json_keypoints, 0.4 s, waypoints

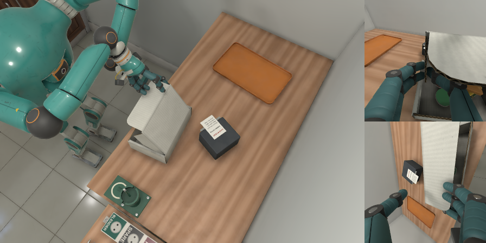R 573 25 1051, 58 -2 -81, -81 3 -58, 70, tips 0 -44 145, 12 43 146, -12 42 147. L 589 86 943, 92 2 -40, 3 -100 2, 0, tips 0 9 145, 12 -7 146, -12 -7 146. Base. Camera 889 -422 1904, -18 39 -90, 92 40 -1
{"right": {"points": [503.4, 27.3, 1148.9, 609.5, 23.4, 1077.2, 536.6, 26.0, 1025.2], "thumb": [0.0, -44.3, 145.2], "index": [11.5, 42.7, 146.4], "middle": [-11.5, 42.2, 146.9]}, "left": {"points": [479.4, 83.9, 990.9, 589.6, 76.0, 943.1, 589.0, 96.0, 942.7], "thumb": [0.0, 8.7, 144.7], "index": [11.5, -7.0, 145.9], "middle": [-11.5, -6.6, 146.2]}, "base": [0.0, 0.0, 0.000]}

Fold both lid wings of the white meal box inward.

{"right": {"points": [493.2, 27.1, 1154.3, 599.7, 23.3, 1083.0, 526.1, 25.9, 1030.3], "thumb": [0.0, -44.1, 144.9], "index": [11.5, 43.2, 146.2], "middle": [-11.5, 44.7, 146.9]}, "left": {"points": [480.8, 83.2, 990.5, 591.0, 75.5, 942.6, 590.5, 95.5, 942.3], "thumb": [0.0, 0.1, 140.7], "index": [11.5, 2.4, 142.1], "middle": [-11.5, -0.4, 143.8]}, "base": [0.0, -0.1, 0.000]}
